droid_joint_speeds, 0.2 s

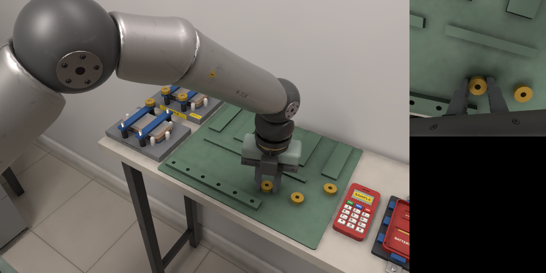R joints 38 46 13 84 -12 51 -41, 563 -297 869, 0 0 -100, 34 -94 0, 26. Torso joints 500. Base. Camera 98 -479 1439, 60 45 -66, 57 -82 -4

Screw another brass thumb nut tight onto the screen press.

[0.01, -0.16, 0.03, 0.02, 0.03, 0.15, -0.04, 1.00, 0.000, 0.000, 0.000, 0.00]
